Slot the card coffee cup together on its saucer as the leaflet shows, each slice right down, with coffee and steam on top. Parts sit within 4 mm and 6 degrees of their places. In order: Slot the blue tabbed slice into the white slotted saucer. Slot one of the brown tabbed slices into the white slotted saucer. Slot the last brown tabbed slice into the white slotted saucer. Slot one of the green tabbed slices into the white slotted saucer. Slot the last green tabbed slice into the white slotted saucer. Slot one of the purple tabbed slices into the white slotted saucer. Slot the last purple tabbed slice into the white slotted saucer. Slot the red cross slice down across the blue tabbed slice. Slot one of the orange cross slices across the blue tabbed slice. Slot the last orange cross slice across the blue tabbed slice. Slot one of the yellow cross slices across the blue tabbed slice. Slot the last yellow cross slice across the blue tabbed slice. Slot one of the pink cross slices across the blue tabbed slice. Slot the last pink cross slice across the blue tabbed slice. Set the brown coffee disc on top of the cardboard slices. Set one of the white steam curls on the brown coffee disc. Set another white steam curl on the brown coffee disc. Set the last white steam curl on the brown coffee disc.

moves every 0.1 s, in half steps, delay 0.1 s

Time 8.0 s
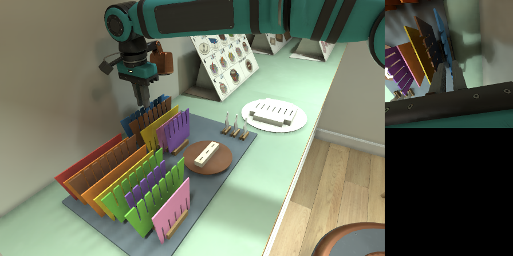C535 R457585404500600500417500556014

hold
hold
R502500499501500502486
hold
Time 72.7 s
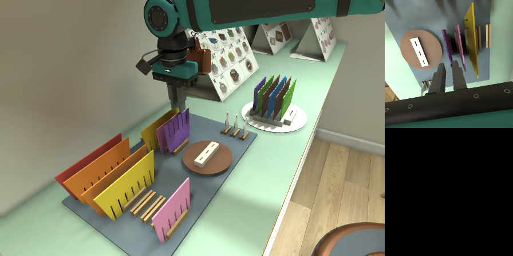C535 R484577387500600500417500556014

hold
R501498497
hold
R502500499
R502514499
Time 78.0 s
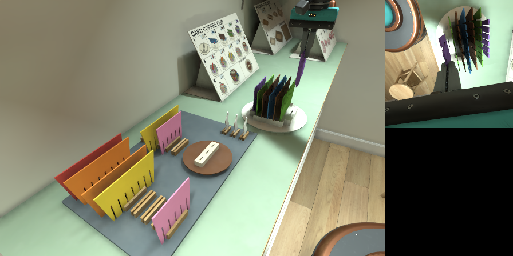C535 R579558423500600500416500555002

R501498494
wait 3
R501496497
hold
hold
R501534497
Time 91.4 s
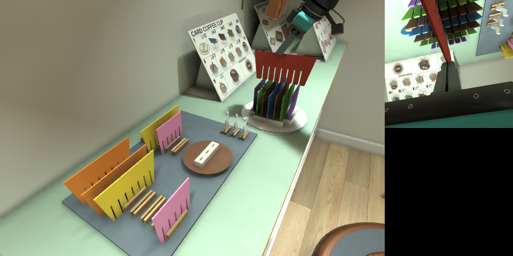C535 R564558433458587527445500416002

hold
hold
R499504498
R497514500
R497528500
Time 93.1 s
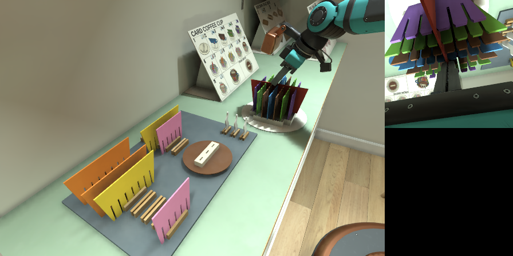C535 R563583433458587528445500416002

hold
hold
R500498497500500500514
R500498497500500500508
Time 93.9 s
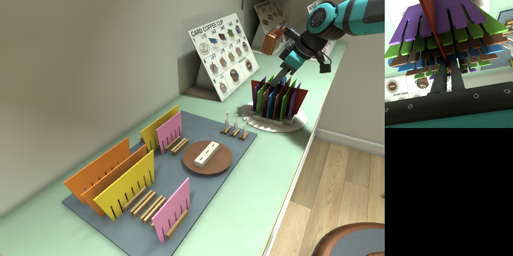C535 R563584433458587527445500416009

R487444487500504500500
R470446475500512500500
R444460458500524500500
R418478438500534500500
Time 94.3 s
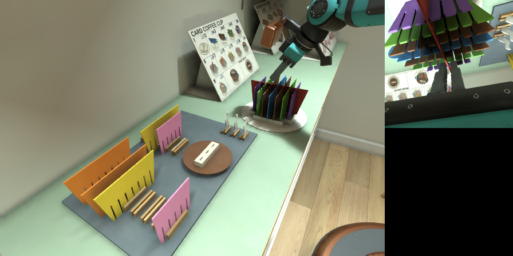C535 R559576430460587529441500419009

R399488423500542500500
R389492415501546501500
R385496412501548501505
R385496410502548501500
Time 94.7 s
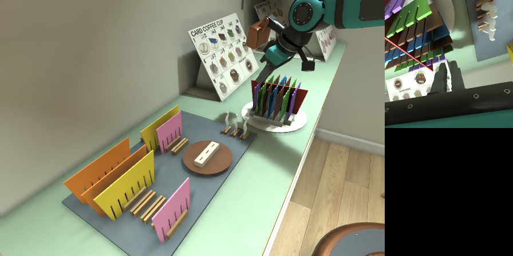C535 R544575419468587538425501434013

R384498408500548503500
R382496409501548503500
R383496409501548503500
R384496408499550502500
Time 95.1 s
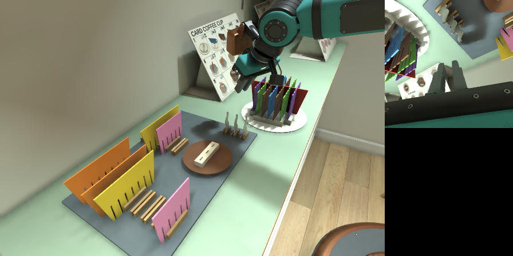C535 R526575405478586545410501456014

R384498407499550502500
R384498409499550502500
R385498408500548500500
R384500409500548500500
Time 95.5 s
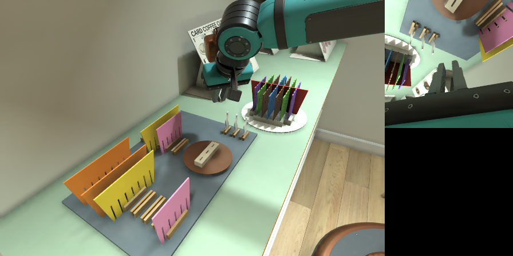C535 R508575391490586549402500480014

R383498407500548500500
R384498407500548500500
R384498406498548500500
R386500407498548500500
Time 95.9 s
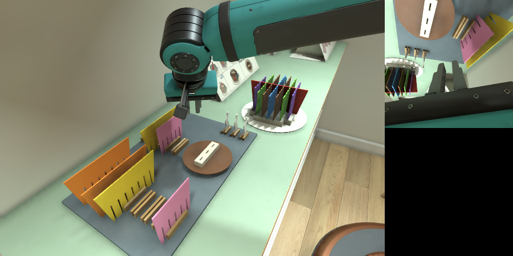C535 R490575377503586551400500506014

R385500408498550500500
R386500406500550500500
R387500407500550500500
R391500409500548500500
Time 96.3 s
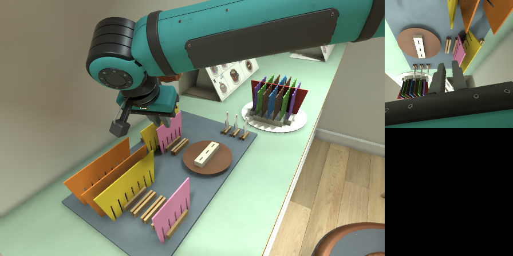C535 R472575363516586548405500531014

R402502418498546501500
R417506430498542501500
R434516444497534499500
R447534456
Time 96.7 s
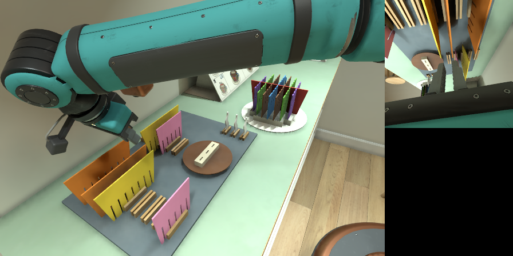C535 R458576351526586543415500552014

R462538469
R478530482500504500500
hold
hold
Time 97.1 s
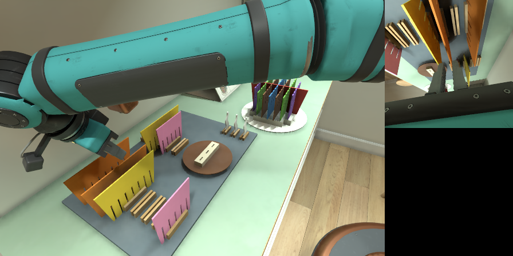C535 R453581347528586542417500556014

hold
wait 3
R504498505
hold
hold
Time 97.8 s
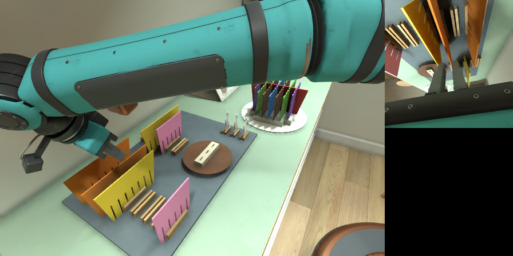C535 R453581348528586542417500556014

R503496503
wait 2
R501512502
R501528502
R503538500
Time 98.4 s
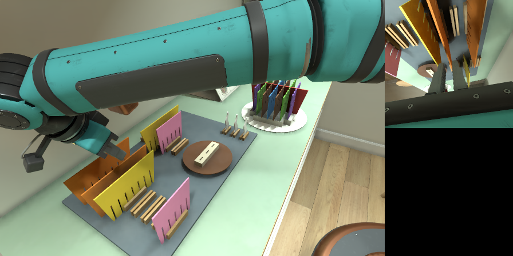C535 R453583348528586542417500556014

R504538502
R504526502
hold
hold
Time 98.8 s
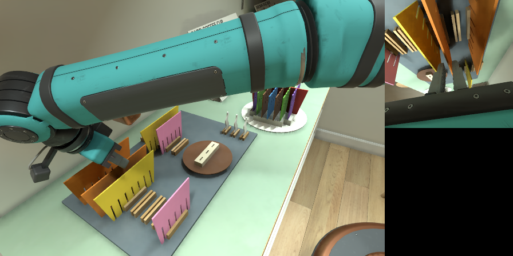C535 R453588348528586542417500556014

R503500500500500500486
hold
hold
hold
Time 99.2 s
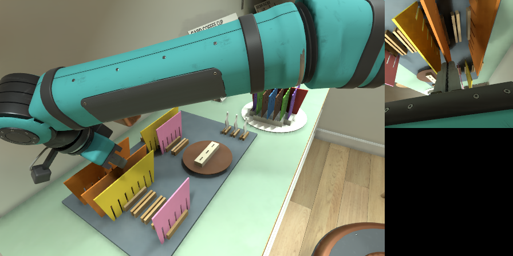C535 R453588348528586542417500556002

R501494502
R501472502
R501444502
R503406500
R504376502
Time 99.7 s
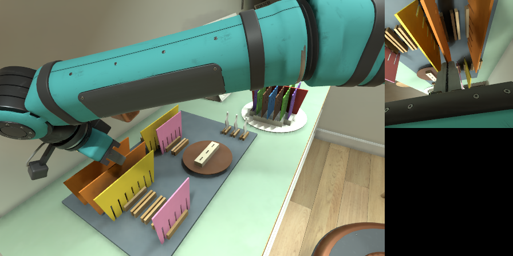C535 R453582348529586542417500556002

R505360503
R512356508500498500500
R529376523500494500500
R552402538500486500500
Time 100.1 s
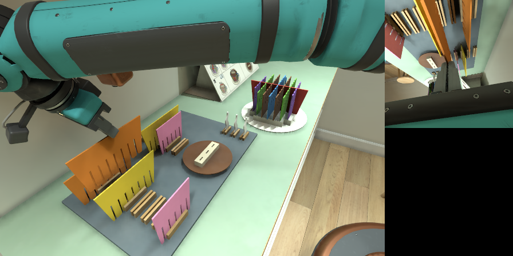C535 R454562349528586542417500556002

R572436555500474500500
R586460565500462500500
R597480575500454500500
R607490583501452502500
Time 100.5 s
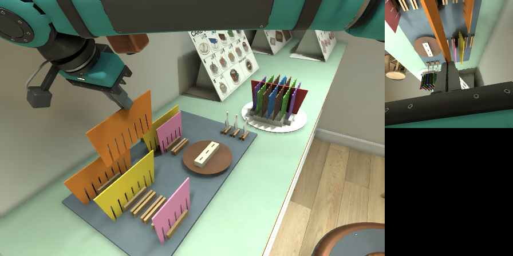C535 R465554358521587545409501541002

R614496587501450502500
R616496588501450502500
R618496588500450500500
R618496590500450500500
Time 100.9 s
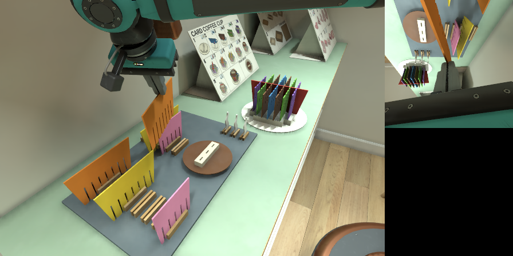C535 R482554371508587549401500516002

R617498588500452500500
R618498588500452502500
R617498587502452502500
R619496585502452502500
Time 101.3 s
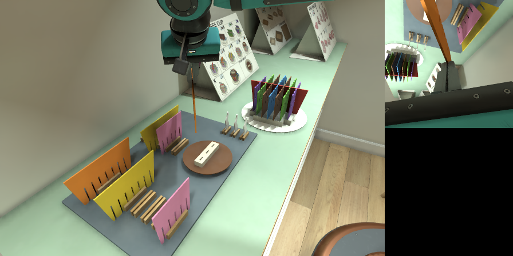C535 R500554384496587549400500491002

R617496585502450500500
R618496585500450500500
R617496585500452500500
R617496584502452500500
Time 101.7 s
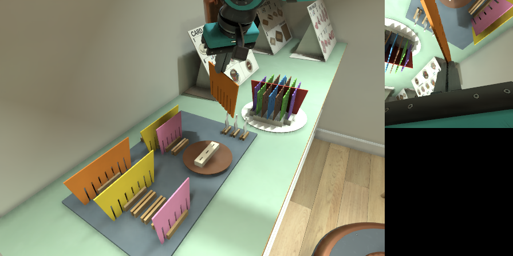C535 R517554398483587546406500465002

R618496583502452501500
R619496584502452501500
R619498583502452501500
R617496583502452501500
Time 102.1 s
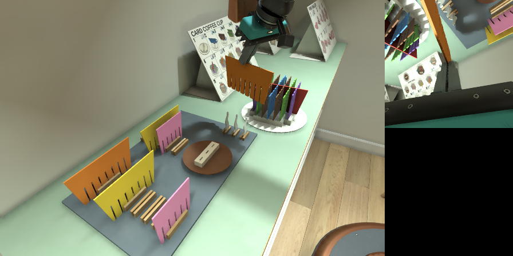C535 R535554411471587540418500442002

R611498576502450501500
R602498571502452501500
R589498558502454501500
R575502551501460499500
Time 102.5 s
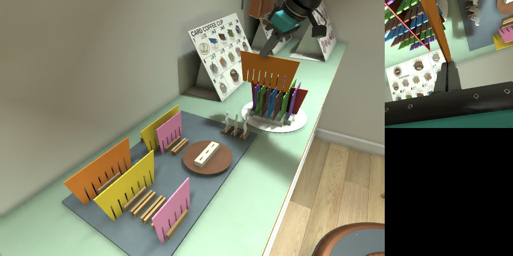C535 R551554422461586532436499423002

R565514542501472499500
R556524538
R540522527
R525514516
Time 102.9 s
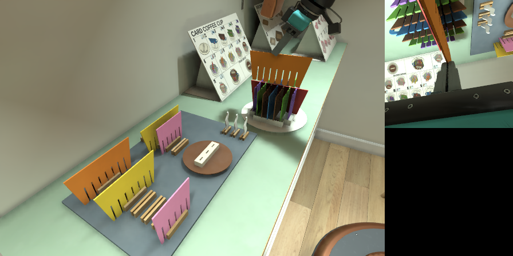C535 R560557428458586527445500416002

hold
hold
hold
hold
hold
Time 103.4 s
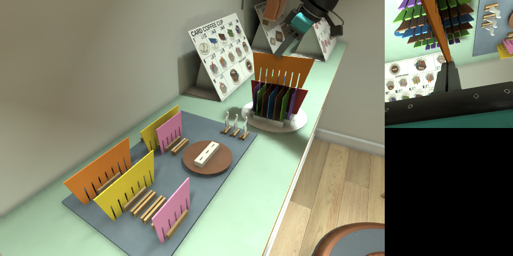C535 R561558429458587527446500416002

hold
R501498494
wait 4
R499504498
R499514498
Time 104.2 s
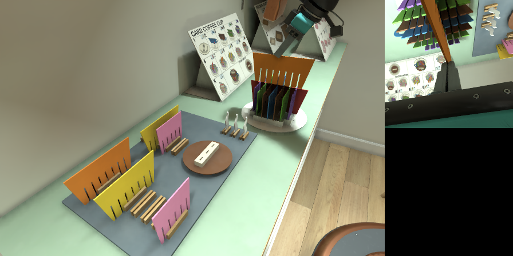C535 R561558429458587527446500416002

R499528498
R499540498
R502552499
R502562499
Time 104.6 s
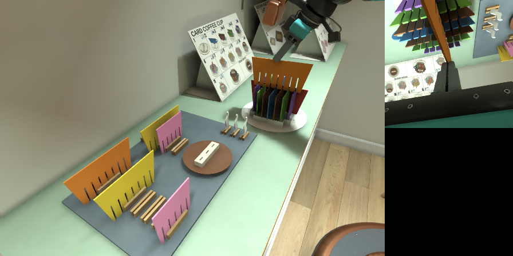C535 R560563429458587527445500416002

R503570498
R502572499
R500572497
R500570497
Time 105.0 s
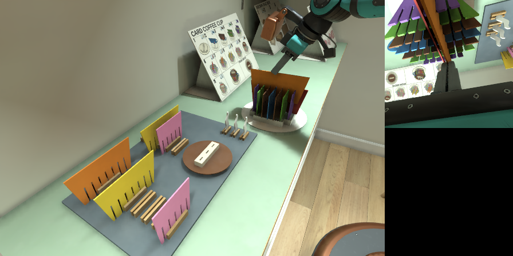C535 R561573429458587527446500416002

R500560497
R503548498
R503530498
hold
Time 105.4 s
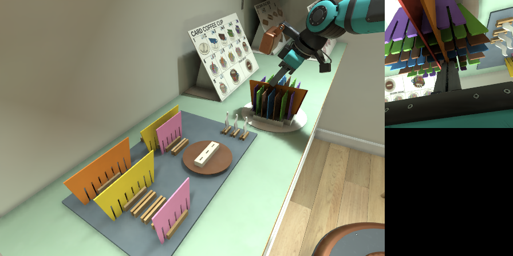C535 R561583429458587527446500416002

hold
hold
R502498499500500500515
R502498499500500500508
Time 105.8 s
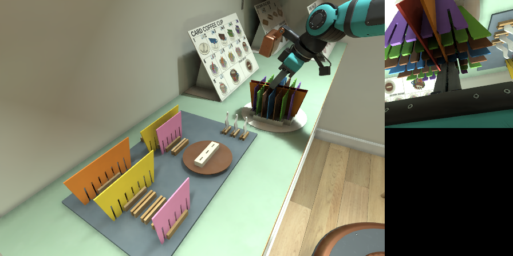C535 R561584429458586528446500416002

hold
hold
R500494497
R498472497
R492450493500502500500
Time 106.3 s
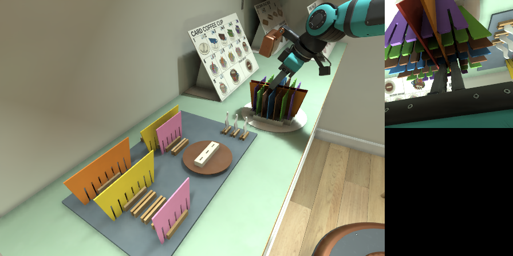C535 R561583429458587527446500416009

R475442484500508500500
R455452472500518500500
R423470454500530500500
R399484441500540500500
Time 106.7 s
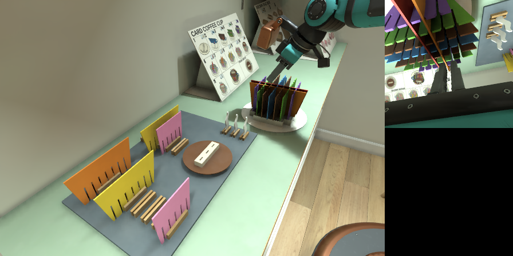C535 R555576426460587530440500420009

R383492431500544500500
R377496426501546501505
R373496423502548501500
R372496424500548503500
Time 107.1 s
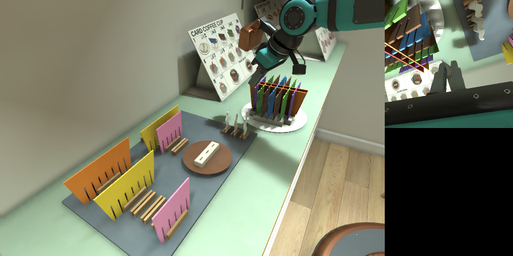C535 R537575415469587539422501437014

R371496423501548503500
R372498422499548502500
R373498423499548502500
R372498424499550502500
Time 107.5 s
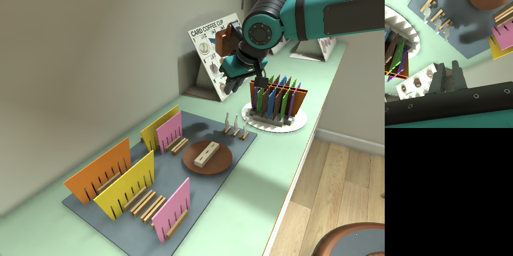C535 R517575404480587545409501459014

R372496423500550500500
R374498423500548500500
R374498420500548500500
R376498422500548500500
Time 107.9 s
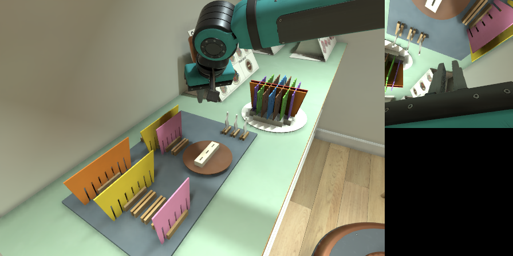C535 R498575392492587549401501483014

R374498420500548502500
R375498422500548500500
R374500420500548500500
R374500420500548500500
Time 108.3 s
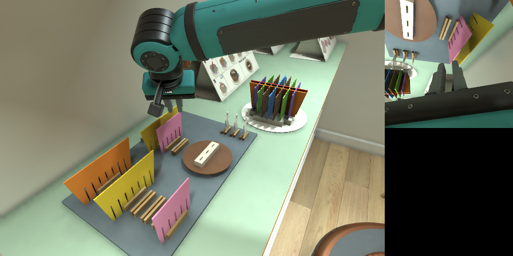C535 R478575381505587550400500509014

R374500419500548500500
R375498420500548500500
R378498421500548500500
R386500426500548500500
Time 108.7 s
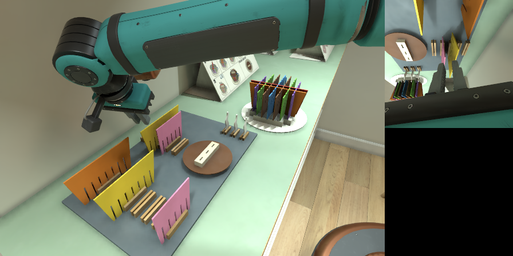C535 R459575368517586547406500534014

R400504436500546500500
R418510446500540500500
R436526458498528501500
R448538468
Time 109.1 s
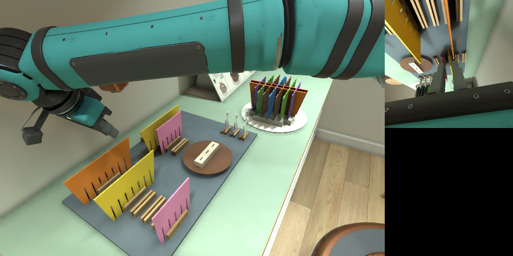C535 R444577359527586543416500554014

R466534479
R481522489
hold
R501500502500500500500
